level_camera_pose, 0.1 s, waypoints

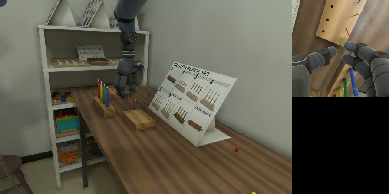R -71 287 873, 1 100 0, -66 1 -75, 13, tips 0 -18 176, 15 17 178, -15 16 178. Base. Camera 412, 2 32 95, 100 -5 0
R482572468501600500434501425013t500500500i500500500m500500500 B500500500

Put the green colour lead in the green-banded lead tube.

R482572468501600502434502425010t500504499i500495498m500501500
